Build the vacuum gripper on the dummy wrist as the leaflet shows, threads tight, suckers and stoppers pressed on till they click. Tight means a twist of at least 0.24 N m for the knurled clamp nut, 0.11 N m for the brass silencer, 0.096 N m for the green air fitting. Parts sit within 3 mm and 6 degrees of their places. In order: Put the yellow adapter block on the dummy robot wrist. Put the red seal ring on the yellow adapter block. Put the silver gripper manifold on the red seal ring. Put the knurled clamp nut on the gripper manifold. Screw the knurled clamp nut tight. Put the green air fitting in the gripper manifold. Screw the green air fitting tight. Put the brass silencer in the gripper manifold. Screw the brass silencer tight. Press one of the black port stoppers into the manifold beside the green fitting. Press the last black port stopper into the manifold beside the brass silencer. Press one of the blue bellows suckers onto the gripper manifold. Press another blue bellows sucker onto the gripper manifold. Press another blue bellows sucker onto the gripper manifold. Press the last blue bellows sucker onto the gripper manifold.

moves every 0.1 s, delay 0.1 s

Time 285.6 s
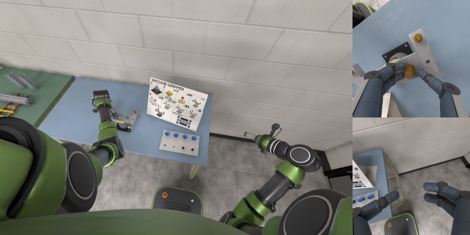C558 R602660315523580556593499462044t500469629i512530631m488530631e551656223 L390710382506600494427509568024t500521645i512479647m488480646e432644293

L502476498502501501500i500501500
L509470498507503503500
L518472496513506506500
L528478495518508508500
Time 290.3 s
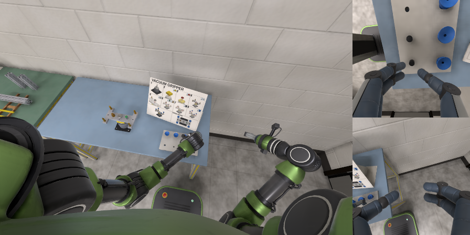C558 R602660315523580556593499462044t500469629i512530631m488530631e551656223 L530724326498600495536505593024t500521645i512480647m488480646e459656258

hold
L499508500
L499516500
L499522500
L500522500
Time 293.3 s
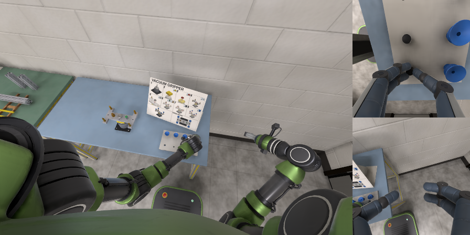C558 R602660315523580556593499462044t500469629i512530631m488530631e551656223 L530735326498600495536505593004t500511645i512491647m488489646e461656260

L490471504500491500500
L480473509500482500500
L469478514500475500500
L462482517500471500500
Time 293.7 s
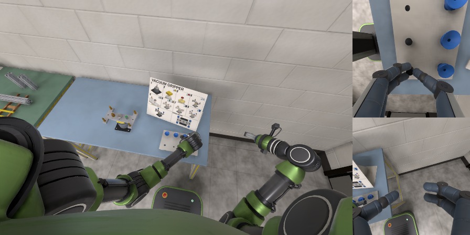C558 R602660315523580556593499462044t500469629i512530631m488530631e551656223 L528728328498600495529505596004t500511645i512491647m488489646e459656258

L456484520500469500500
L453485522500468501500
L450485523500467501500
L449485523500467501500
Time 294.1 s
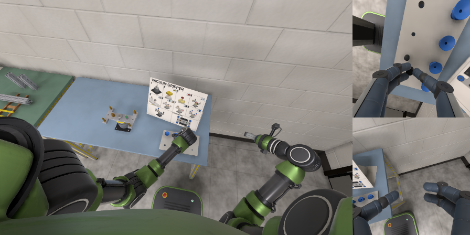C558 R602660315523580556593499462044t500469629i512530631m488530631e551656223 L515723334501600495496505600004t500511645i512491647m488489646e456656257

L447485523500468501500
L447486523500468501500
L446486524500468501500
L446486524500468501500
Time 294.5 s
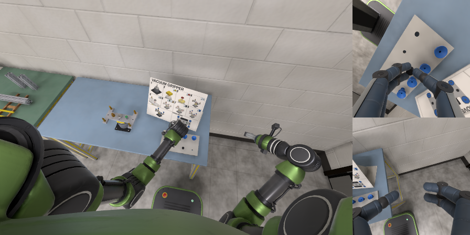C558 R602660315523580556593499462044t500469629i512530631m488530631e551656223 L499718342502600495461506592004t500511645i512491647m488489646e455656258

L446485523500468501500
L446485523500468501500
L446485523500467501500
L446485523500467501500
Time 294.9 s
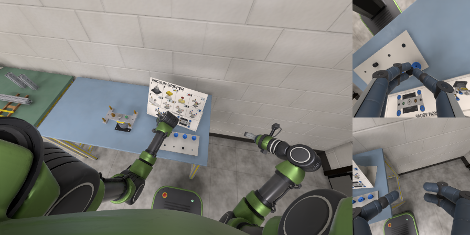C558 R602660315523580556593499462044t500469629i512530631m488530631e551656223 L482714349504600495432506573004t500511645i512491647m488489646e455656261

L446485522500468501500
L446484522501468501500
L446485521501468501500
L446485521500468501500
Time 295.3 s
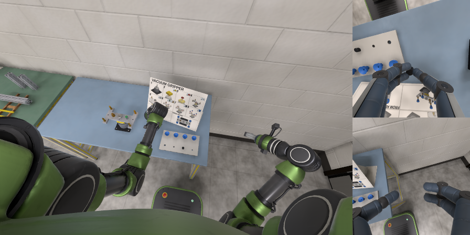C558 R602660315523580556593499462044t500469629i512530631m488530631e551656223 L465709357505600497410506544004t500511645i512491647m488489646e455655268

L446486521500468501500
L447486521500468501500
L448487520500468501500
L450488519500468501500
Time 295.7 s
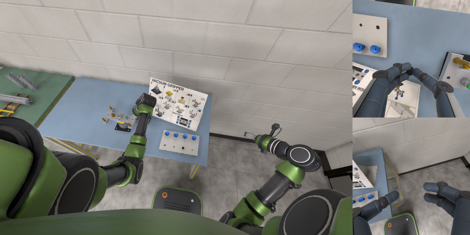C558 R602660315523580556593499462044t500469629i512530631m488530631e551656223 L448705364505600499401505510004t500511645i512491647m488489646e453653277

L452491517500468500500
L456494515500468500500
L463499512500471500500
L472504509500476501500
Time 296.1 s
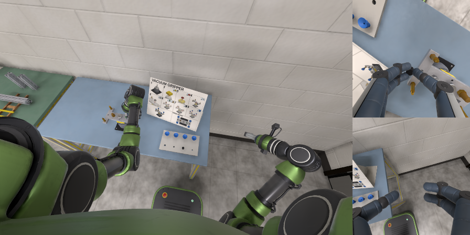C558 R602660315523580556593499462044t500469629i512530631m488530631e551656223 L433702370505600501403506475004t500511645i512491647m488489646e449649287

L482511505500484501500
L491514502
L497512501
hold
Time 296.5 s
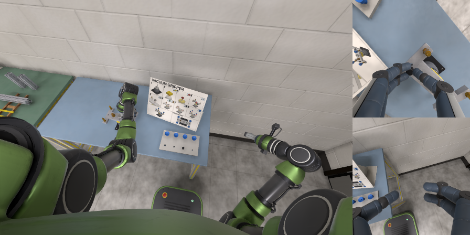C558 R602660315523580556593499462044t500469629i512530631m488530631e551656223 L426705373505600502411505455004t500511645i512491647m488489646e446646293

hold
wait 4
L501499498
hold
hold
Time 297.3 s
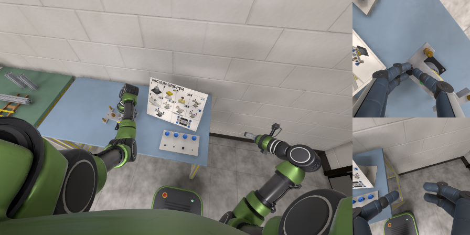C558 R602660315523580556593499462044t500469629i512530631m488530631e551656223 L426706373504600502411505454004t500511645i512491647m488489646e446646294

hold
L500502498
L499504498
L499506498
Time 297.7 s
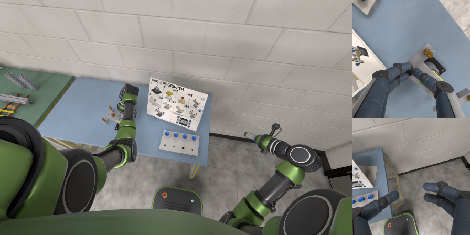C558 R602660315523580556593499462044t500469629i512530631m488530631e551656223 L426707373504600502411505454004t500511645i512491647m488489646e446646293

L499506499
L500507499
L500507499
L500506499
